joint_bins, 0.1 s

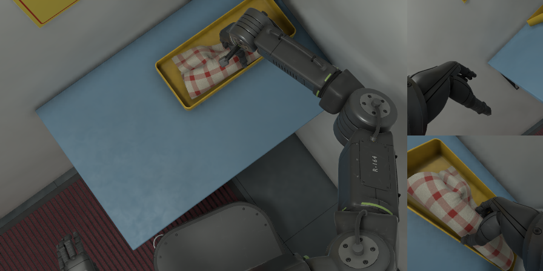R joints 48 36 -62 68 55 -66 16, 553 -248 36, -40 -8 -91, 89 18 -41, 51, tips 15 4 105, 18 69 105, 3 68 105, -10 67 102, -23 63 92. L joints -36 65 -43 136 -62 -68 104, 268 253 91, 45 8 -89, -89 -8 -46, 74, tips 13 5 105, 17 -81 107, 3 -83 105, -11 -83 102, -23 -82 89. Torso joints 871. Base. Camera 257 -40 1296, 12 -4 -99, -40 -92 -1

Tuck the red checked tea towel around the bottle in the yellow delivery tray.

124 135 130 142 122 135 135 115 128 128 128 128 128 128 128 128 128 128 128 128 128 128 128 128 128 128 128 128 128 128 235 128 128 128 128 128 128 128 128 128 128 128 128 128 128 128 128 128 128 128
